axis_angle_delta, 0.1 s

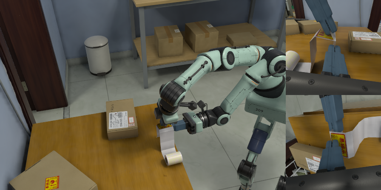R 463 -384 115, -27 -32 -91, 59 69 -42, 0. L 436 -372 68, 76 -65 0, -64 -75 -17, 0. Camera 1183 48 875, -65 -47 -60, -55 83 -6

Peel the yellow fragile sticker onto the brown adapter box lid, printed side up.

right position: -0.1 -0.1 0.4; rotation: -0.63 0.76 -0.18 0.1; gripper: 0.0
left position: 0.0 0.0 0.0; gripper: 0.0
